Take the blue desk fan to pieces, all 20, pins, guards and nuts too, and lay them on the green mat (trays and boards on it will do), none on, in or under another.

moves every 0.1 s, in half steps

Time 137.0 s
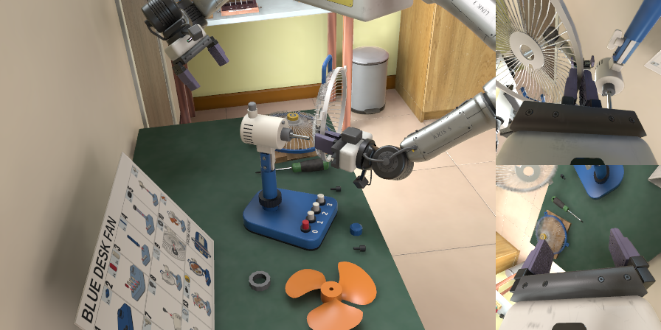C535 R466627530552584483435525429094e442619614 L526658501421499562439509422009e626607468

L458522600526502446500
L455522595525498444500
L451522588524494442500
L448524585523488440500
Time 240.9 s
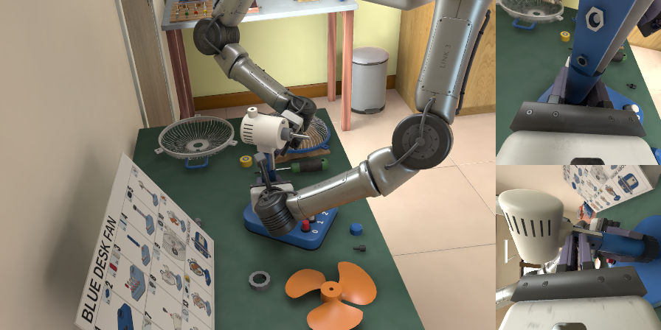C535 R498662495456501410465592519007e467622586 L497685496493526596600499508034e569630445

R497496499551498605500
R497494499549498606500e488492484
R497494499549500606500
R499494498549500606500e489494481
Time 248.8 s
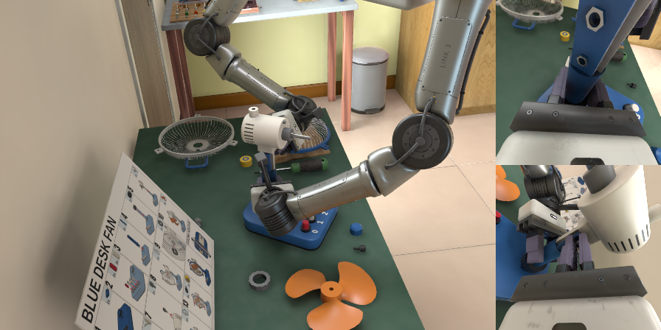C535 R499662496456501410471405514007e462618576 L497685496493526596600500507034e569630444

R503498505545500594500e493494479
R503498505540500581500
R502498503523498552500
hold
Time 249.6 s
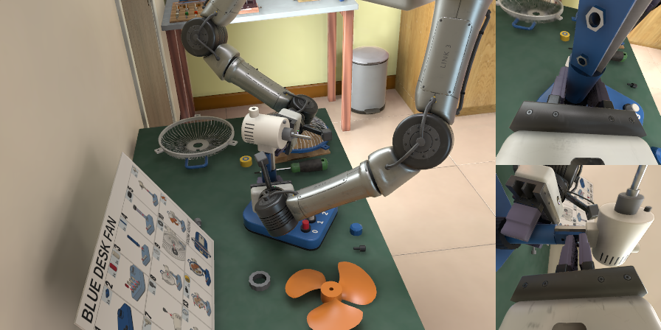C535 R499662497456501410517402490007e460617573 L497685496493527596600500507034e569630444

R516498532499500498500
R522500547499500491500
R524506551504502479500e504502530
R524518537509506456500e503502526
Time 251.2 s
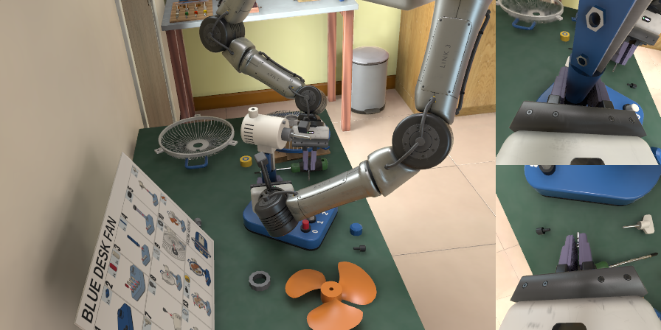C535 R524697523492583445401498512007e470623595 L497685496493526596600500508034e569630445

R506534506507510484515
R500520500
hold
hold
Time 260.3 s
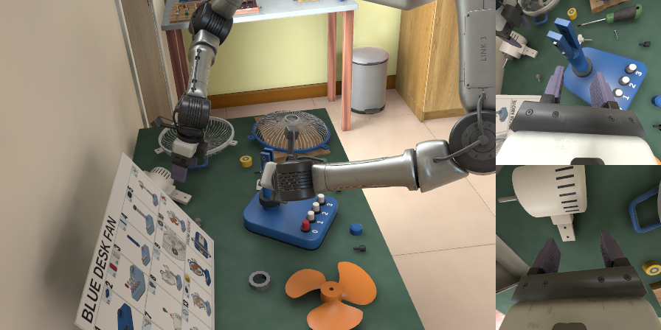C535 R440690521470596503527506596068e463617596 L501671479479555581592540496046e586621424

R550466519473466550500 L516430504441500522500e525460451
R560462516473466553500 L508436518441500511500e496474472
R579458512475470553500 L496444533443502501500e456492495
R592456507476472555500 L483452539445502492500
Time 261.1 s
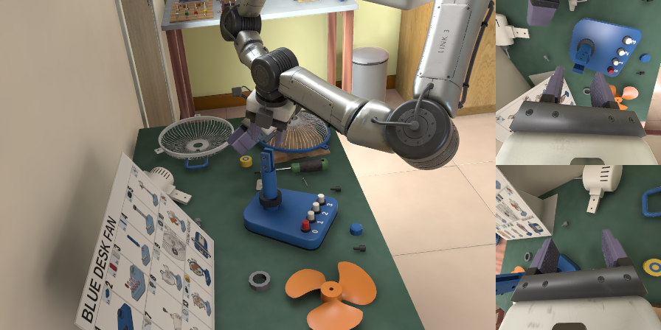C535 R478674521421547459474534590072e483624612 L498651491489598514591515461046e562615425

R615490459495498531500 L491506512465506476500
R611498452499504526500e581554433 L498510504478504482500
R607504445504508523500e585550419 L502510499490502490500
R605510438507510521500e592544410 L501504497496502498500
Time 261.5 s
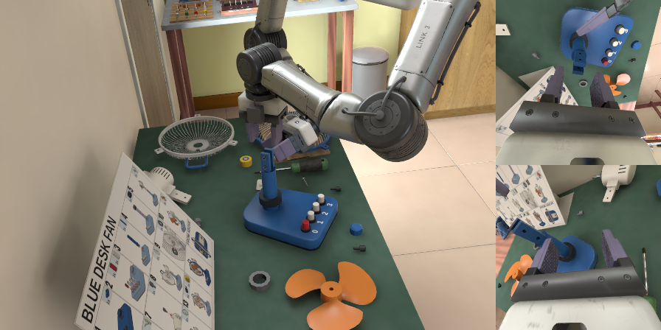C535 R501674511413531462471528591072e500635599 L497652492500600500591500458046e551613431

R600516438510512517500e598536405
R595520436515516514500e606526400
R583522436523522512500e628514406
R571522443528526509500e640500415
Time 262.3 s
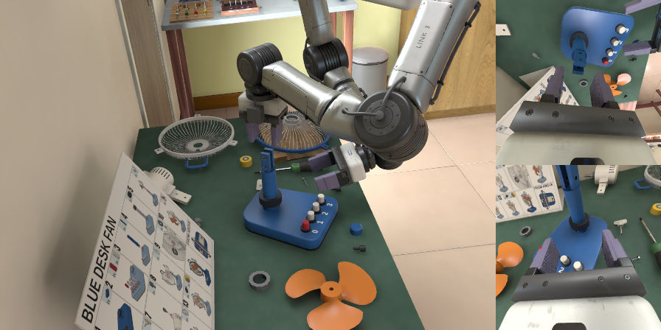C535 R523681494404526492492500600072e540639569 L497652492500600500590500457046e551614431

R500500500
hold
hold
hold
hold
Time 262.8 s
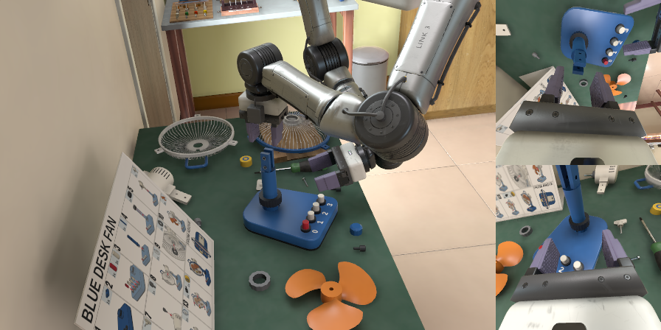C535 R523681494404527492492500600072e540639569 L497652492500600500590500457046e551614431

R487502498 L500516500
R475506496 L501532497
R465510495499500503500 L501540497
R463510496 L499538498500500500460
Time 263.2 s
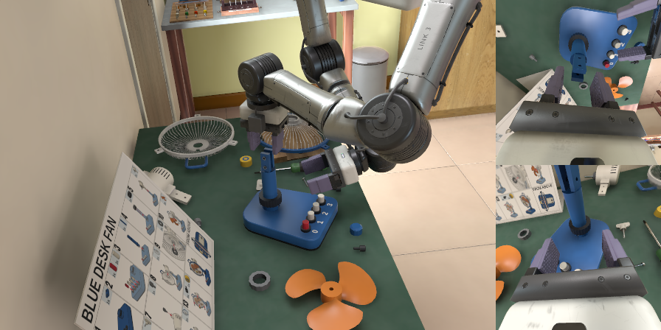C535 R518682493404525492492500600072e537640569 L497659491500600500590500457046e552615431

R465510495500502500500 L500532500500502500460
R467508496 L500522500500502500460
R476506495 L500510500500500500500
R485504497
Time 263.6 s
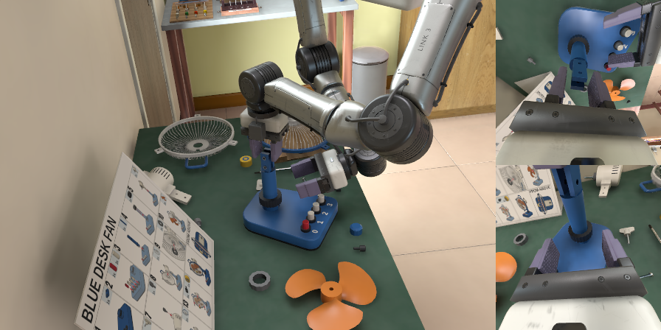C535 R512683493404526493493500600072e534640568 L497663491500600500590500456038e553616432

R492502498 L500500500500500500463
R497502499 L500500500
hold
hold
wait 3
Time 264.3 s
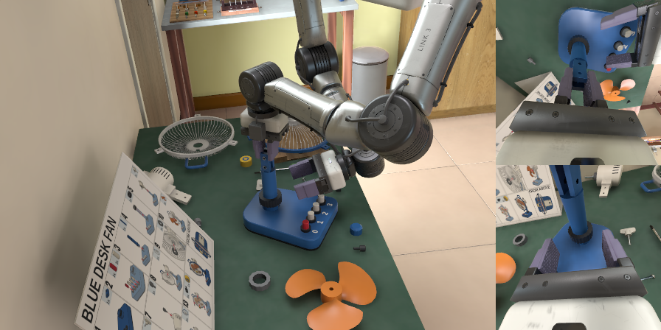C535 R511684493404526493492500600072e534640568 L497663491500600500590500456021e553616432

R475506501 L500502500
R451512498
R432516498 L500504500
R434516497500500500460 L500506500
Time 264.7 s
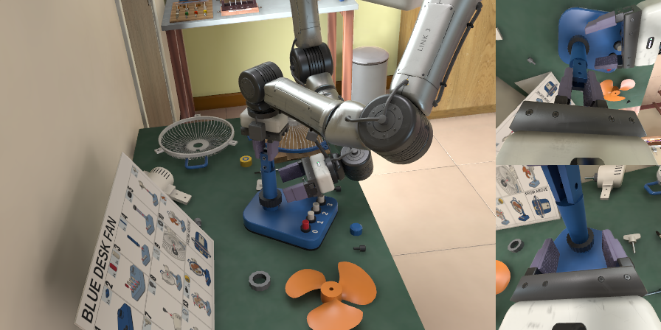C535 R503686492404526493493500600072e529640568 L497663491500600500590500456021e553616432

R445514497500500500460
R461510497500500500460
R481506499
R494502501500500500460
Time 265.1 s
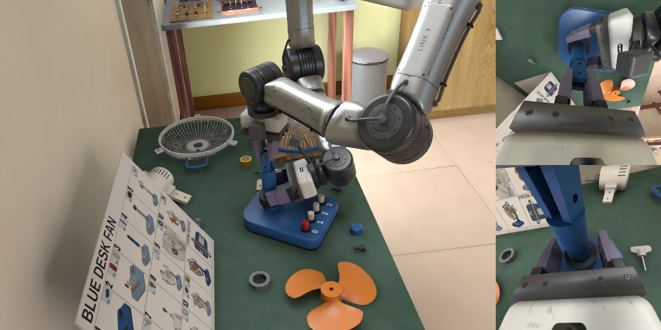C535 R494688492404526493493500600056e524641567 L497663491500600500590500456021e553616432

R501500502500500500460
R501500502500500500490
R501500502500500500490
R501500502500500500490
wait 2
R501500497500464500500
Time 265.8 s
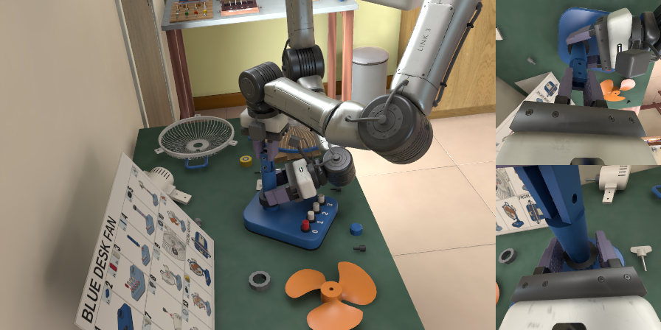C535 R494688492404526493493500600054e524641567 L497663491500600500590500456021e553616432

R501500495500428500500
R502500492500408500500
R503500494500406500500
R506500494500406500500e371466572
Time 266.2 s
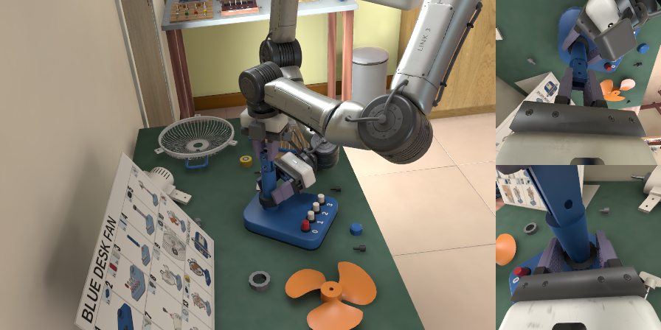C535 R495688490423526442440500580054e507639586 L497663491500600500590500456021e553616432

R506500494500406500500
R509500495500406500500
R510500497500408500500
R511498498500410500500
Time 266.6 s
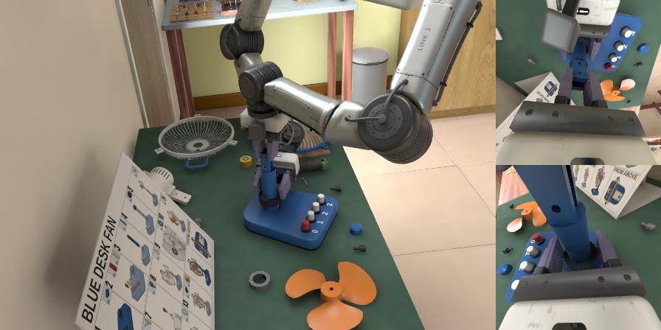C535 R496688489476525406403500525054e480629593 L497663491500600500590500456021e553616432

R509500499500414500500e380434451
R510500501500418500500e383426417
R510500501501420502500e398420386
R509500504501416502500e418418358
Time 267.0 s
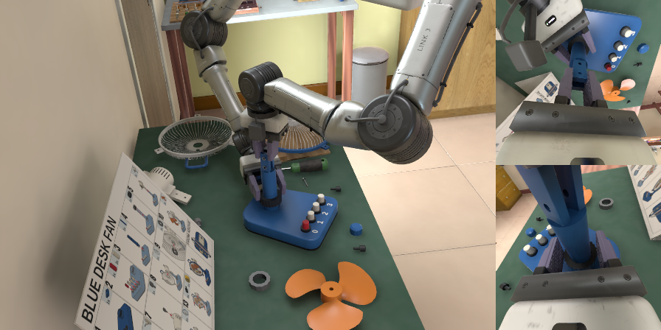C535 R498688489533525409406500466054e457614578 L497663491500600500590500456021e553616432

R507500505501412502513e448422341
R507502508501414502500e480440348
R504502507501424502500
R501502506501452502500
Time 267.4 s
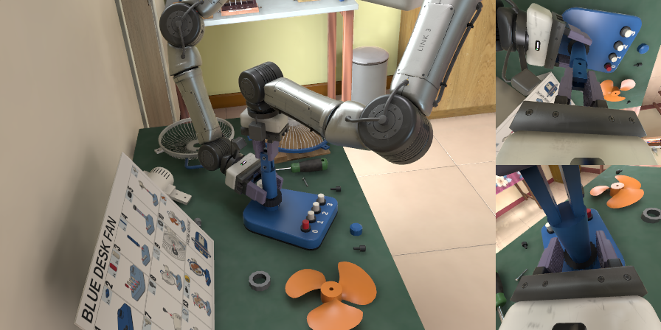C535 R499688490578526443441500419059e451602548 L497663491500600500590500456021e553616432

hold
R501500502
hold
hold
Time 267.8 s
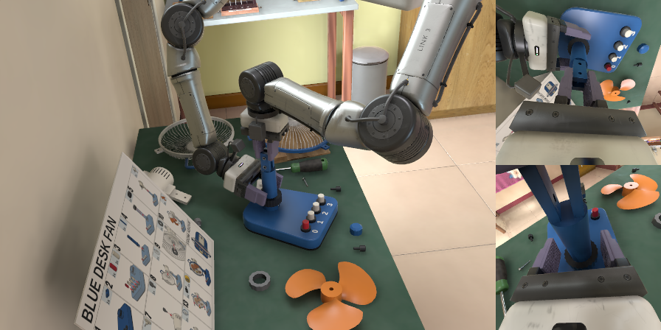C535 R499688491582526449448500415067e452601545 L497663492500600500590500456021e553616432

hold
hold
R501500497500538500500
R499500494499574498500
R497502502499590498500
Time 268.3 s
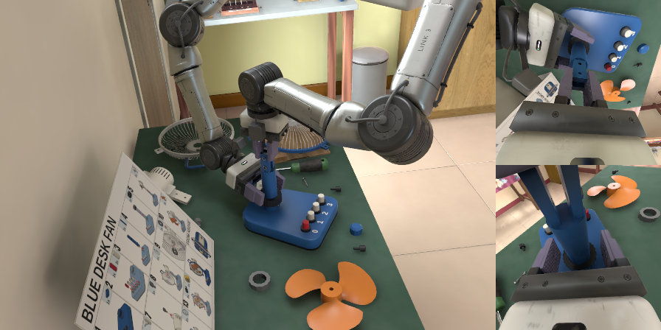C535 R499688489572526436434500425067e450604556 L497663491500600501590500456021e553616432

R494500497500588500500
R494500497500584500500
R493500500500582500500
R492500502500584500500e627580605
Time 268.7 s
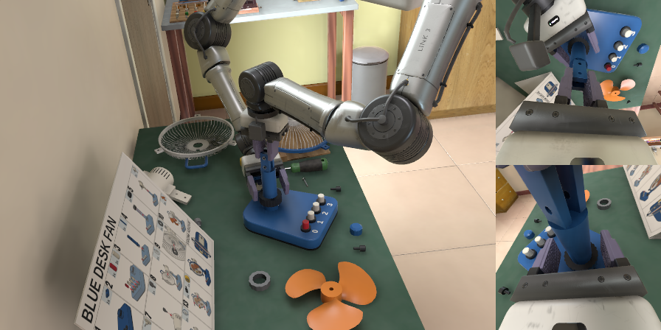C535 R498688489516525404401500484067e465620587 L497663492500600500590500456021e553616432

R490500503500588500500e633570567
R490500503500594500500e637564530
R491502505502598499500e637560497
R492502507502600499500
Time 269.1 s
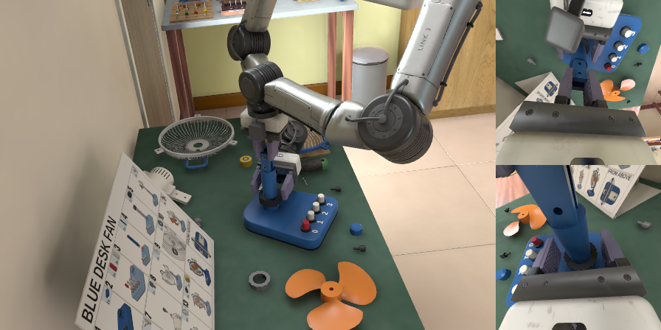C535 R495687489455525414411500546067e492634594 L497663492500600500590500456021e553616432

R492502507502600499500
R495502507500600500500
R498500508500598500460
R501500509500594500460
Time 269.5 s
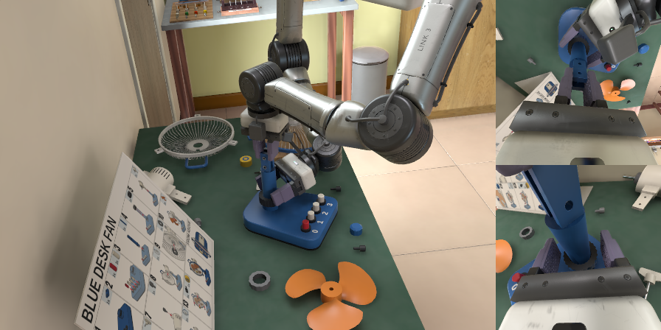C535 R494688490414526455454500589067e518641580 L497663492500600500590500456021e553616432

R503500510502586499460
R504498507502558499460
R504498502500526500460
R503498501500506500490
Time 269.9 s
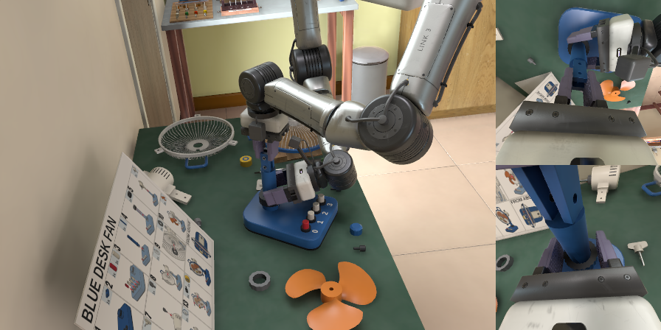C535 R494688492403526502503500600055e530640564 L497663491500600500590500456021e553616432

R503498501500500500490
R503498501500500500490
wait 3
R501498497500462500500
R500498493500424500500
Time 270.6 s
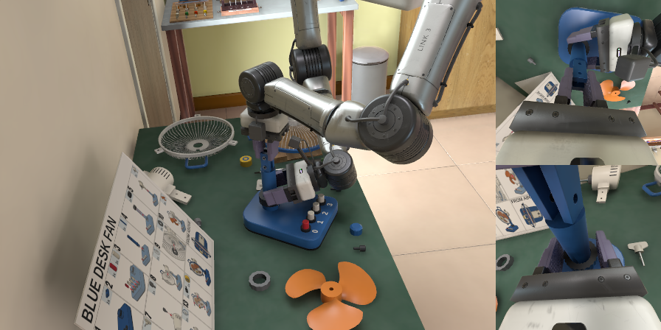C535 R494688492403526501501500600055e528640567 L497663491500600500590500456021e553616432

R502498492500404500500e399500621
R505498493500402500500
R508498493500400500500
R509498495498400501500
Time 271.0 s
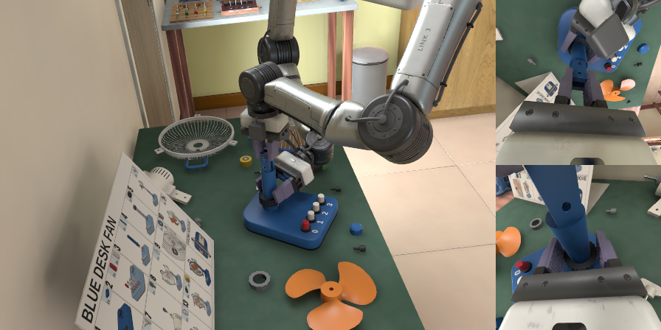C535 R495688490430526434431500573055e505638590 L497663492500600500590500456021e553616432

R509498495498400501500
R510496497498402501500
R511496498500406500500e363436486
R512498500500410500500e363428450
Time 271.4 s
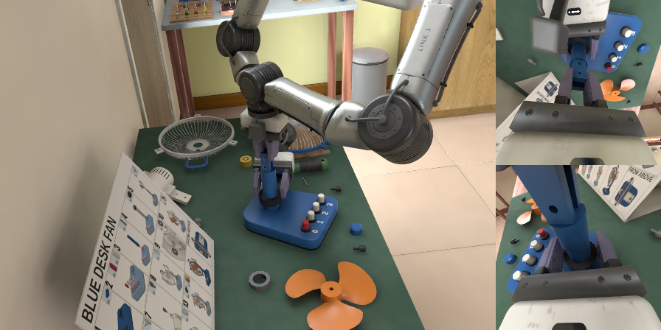C535 R496688489489525404401500511055e477627594 L497663492500600500590500456021e553616432

R510498501500414500500e367420413
R508498502501416502500e384416382
R509498504501416502500
R507498505501414502513
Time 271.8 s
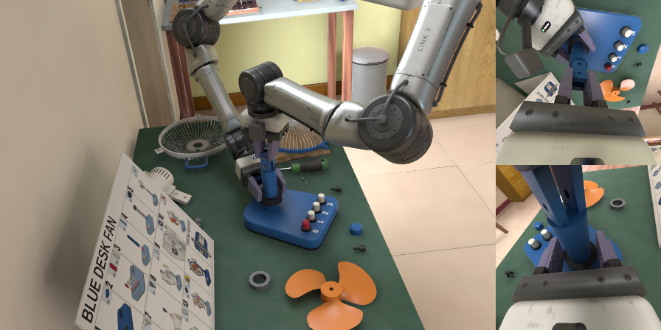C535 R498688489546525415412500452055e453611572 L497663492500600500590500456021e553616432

R504498507501412502500
R501498506501416502500
R499498505501442502500
hold
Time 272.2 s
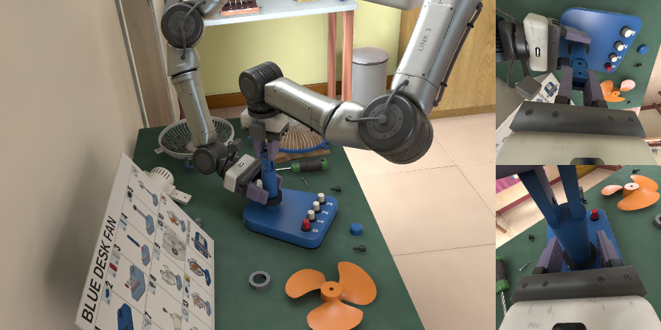C535 R499688491583526450448500415057e452601545 L497663492500600501590500456021e553616432

R499502503
hold
hold
hold
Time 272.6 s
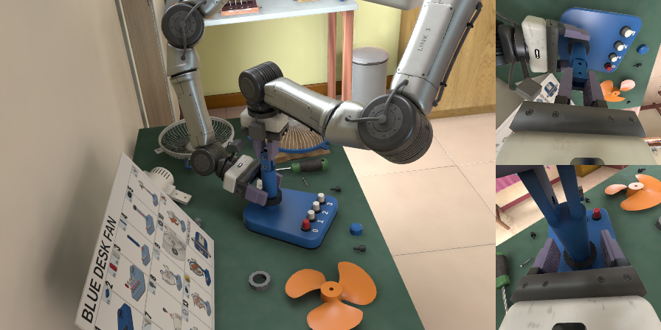C535 R499688491585526454452500412068e452600544 L497663492500600501590500456021e553616432

hold
R500500496499538498500
R498500492497574499500
R497502502500588500500
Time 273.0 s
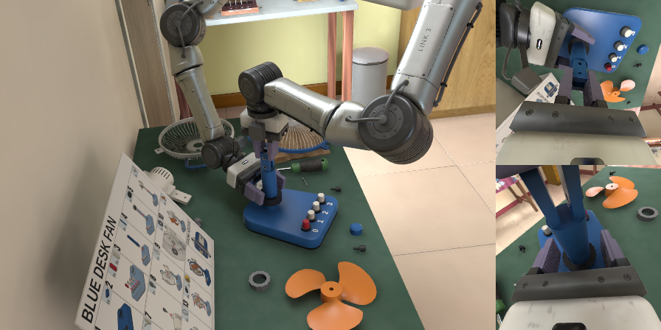C535 R499688490565525429426499433068e450604555 L497663492500600501590500457021e553616432

R494500497500588500500
R493500495502584499500
R493500500502580499500
R491500501500578500500e622580617
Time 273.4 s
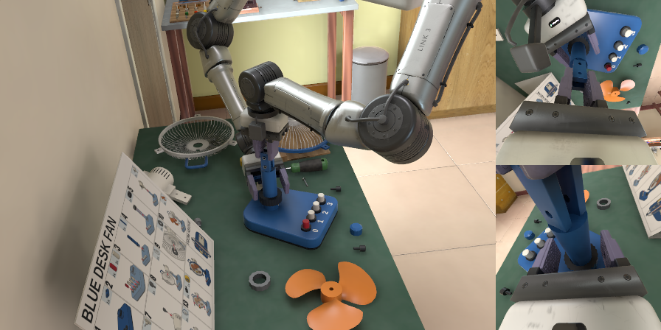C535 R498687489522526406403500477068e463619586 L497663492500600501590500457021e553616432

R492500502500580500500e634574585
R491500501500586500500e639566549
R490502503500592500500e642560515
R491502505500598500500e645554484
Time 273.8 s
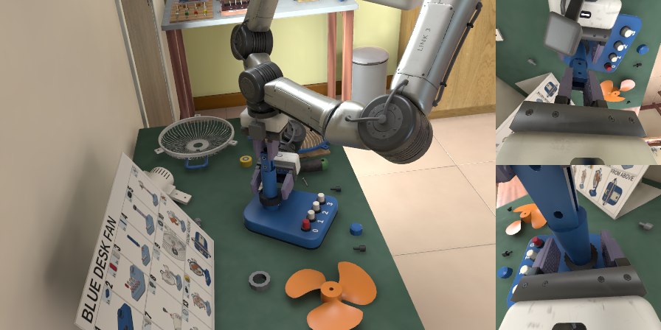C535 R495687489458525413410501544068e490633597 L497663492500600501590500457021e553616432

R492502507502600499500e645548456
R495502507502600499500e642538430
R496502509502600499500e634526407
R498500508500598500460e617512391
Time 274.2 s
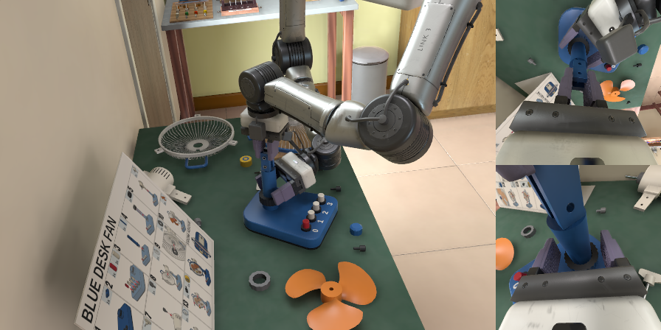C535 R494688491412526461460501591068e518640584 L497663492500600501590500457021e553616432

R500500507500590500460
R503500505502568499460
R504498502502536499500
R501498502500510500460
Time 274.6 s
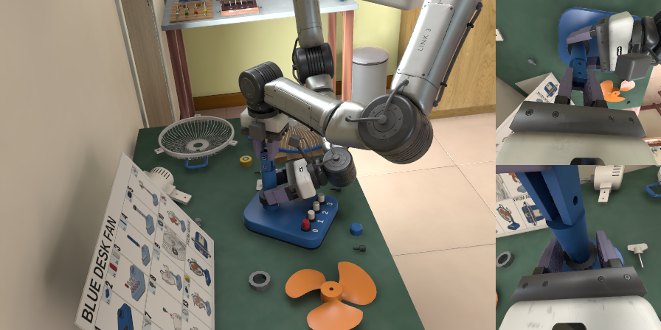C535 R494688492404526498498500600055e532640567 L497663492500600500590500457021e553616432

R502498496498500501460
R502498496498500501490
R502498496498500501490
R501498495500498500490
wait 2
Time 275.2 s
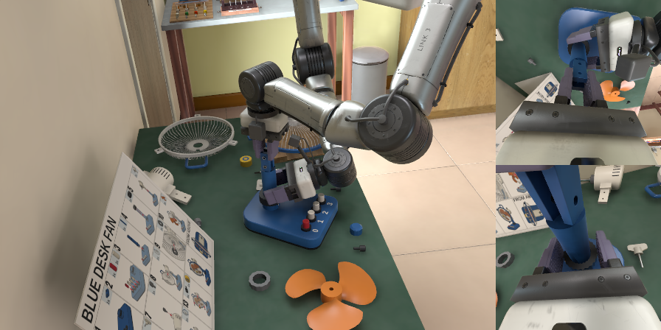C535 R494688492404526498498500600055e532640566 L497663492500600500590500457021e553616432

R499498491498462501500
R500498488498424501500
R502498487498404501500
R505498488498402501500
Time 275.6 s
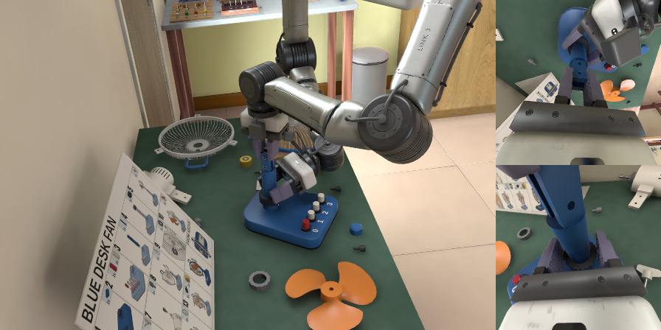C535 R494688491413526459457500590055e521641583 L497663492500600500590500457021e553616432

R506498490498400501500
R507498489500402500500e357462564
R508498491497402499500e352452536
R509498492497402499500e355444512
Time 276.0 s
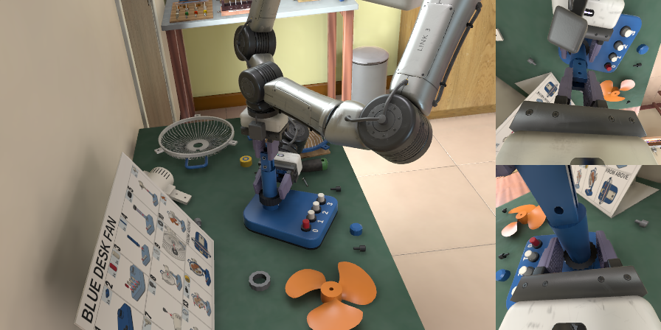C535 R496688490469525408405500532055e493634597 L497663492500600500590500456021e553616432

R510498494500408500500e360438481
R509498495500416500500e362432445
R510498497500422500500e368424410
R508498498500422500500
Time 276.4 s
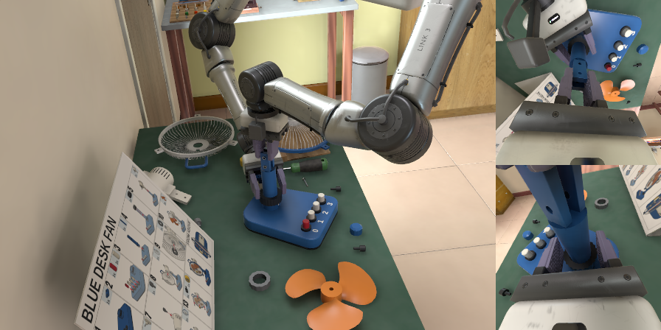C535 R498687490526525407404500473055e464620587 L497663492500600500590500456021e553616432

R509500499500418500500
R507500500500414500512
R504500502501414502500
R502500503501418502500
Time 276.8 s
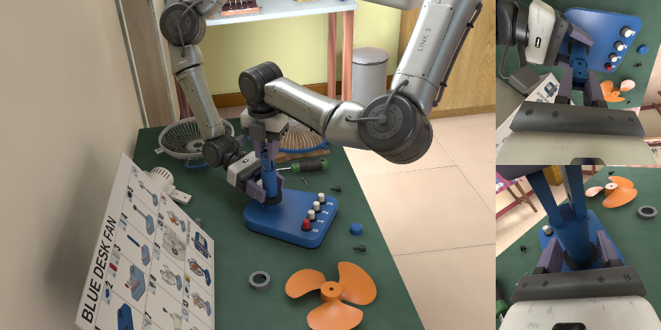C535 R499687490574526438436500423061e450604557 L497663492500600501590500456021e553616432

R499500503501440502500
hold
hold
hold
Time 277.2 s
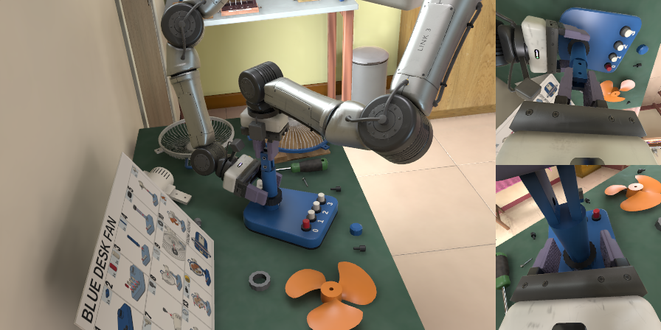C535 R499687491585526453452500412067e452601544 L497663492500600501590500456021e553616432

hold
hold
hold
R500500496500536500500
